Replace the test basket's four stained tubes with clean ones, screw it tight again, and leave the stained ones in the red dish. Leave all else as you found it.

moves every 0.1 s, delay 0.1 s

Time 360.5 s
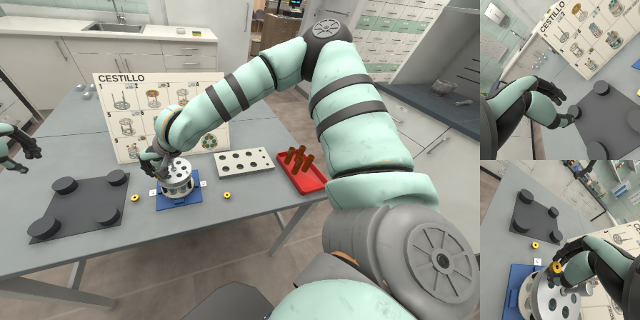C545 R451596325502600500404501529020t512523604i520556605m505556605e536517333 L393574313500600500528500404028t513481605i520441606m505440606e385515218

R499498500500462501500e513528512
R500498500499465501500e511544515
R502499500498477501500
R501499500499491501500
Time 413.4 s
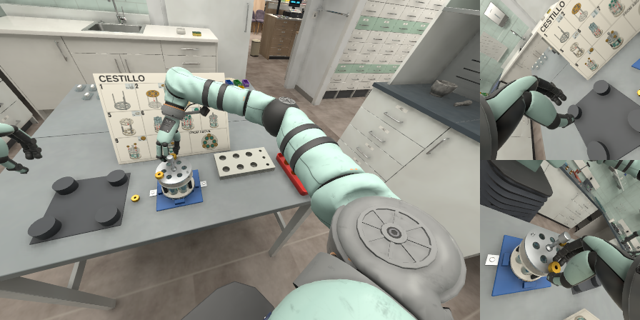C545 R455595344499600499460499408021t512522604i520556605m505557606e529553339 L393574313500600500528500404028t513481605i520441606m505440606e385515218

hold
Rt500503500i500497500m500497500
Rt500505500i500495500m500494500
R501499498500501500500i500495500
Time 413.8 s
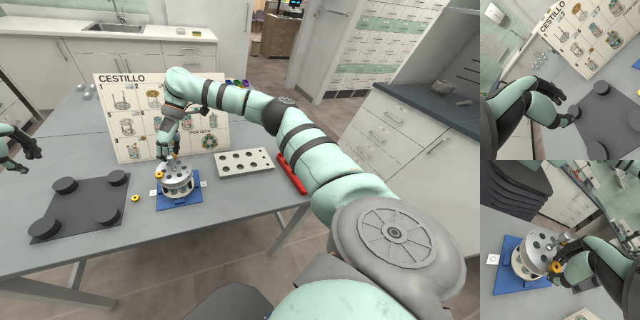C545 R455596344500600500460500408019t512524604i520556605m505556606e529553338 L393574313500600500528500404028t513481605i520441606m505440606e385515218

R501499499500505500500t501502499i500499499m500499499
R501499499500522500500t501507498i500498499m500498498
R502499499500541500500t502511497i499496499m500497498
R502498499500549500500t502510497
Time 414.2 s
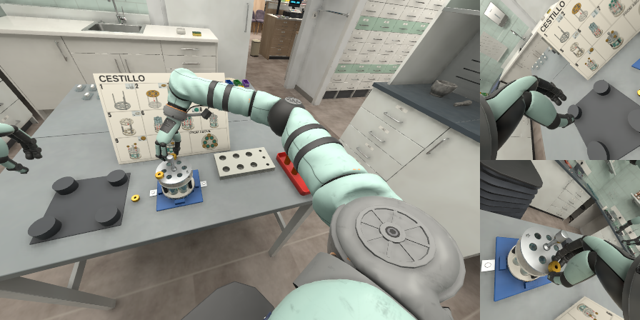C545 R455596344501600500440500420016t512525604i520554605m506553605e533553339 L393574313501600500528500404028t513481605i520441606m505440606e385515218

R502498498500551501500t503511497i499495498m500496498
R501498498500551501500i499494498
R501498498500551501500m499495498
R500498498500551501500t503509498m499495499
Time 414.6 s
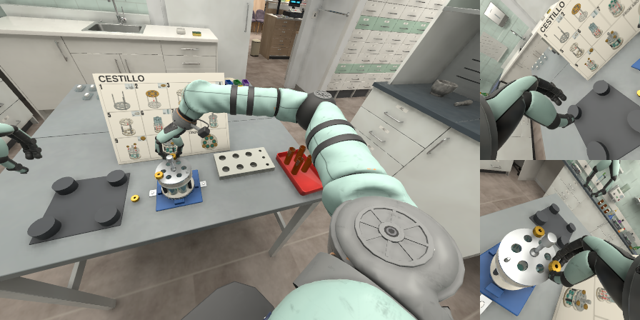C545 R455596344501600500401501485015t512526604i520554605m506553604e549548340 L393574313500600500528500404028t513481605i520441606m505440606e385515218

R500498497500550501500
R500498497500550500500
R499497498500548501500
R499497498501530501500
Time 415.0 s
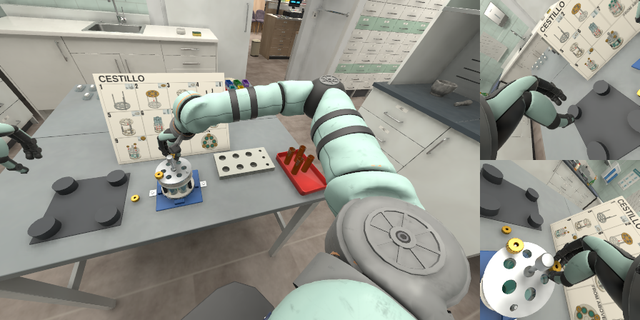C545 R455596343501600499418501557015t512526604i520554605m505553605e549540339 L393574313500600500528500404028t513481605i520441606m505440606e385515218

hold
R500498499501502500500
hold
hold
